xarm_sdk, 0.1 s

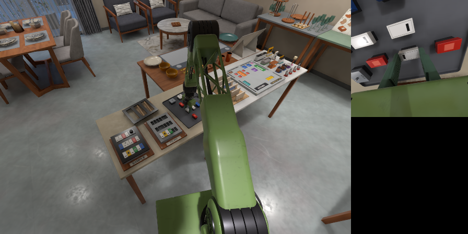R 893 -86 28, 0 0 -100, -89 -46 0, 44. Head -11 49. Camera 17 181 987, 65 -12 -75, -18 -98 0
arm.set_servo_cartesian([893.3, -86.2, 28.1, -179.8, -0.3, -62.8])
arm.set_gripper_position(356)
head.move(-10.5, 48.9)

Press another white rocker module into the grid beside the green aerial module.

arm.set_servo_cartesian([893.2, -86.6, 28.1, -179.8, -0.2, -62.8])
arm.set_gripper_position(301)
head.move(-10.6, 48.9)
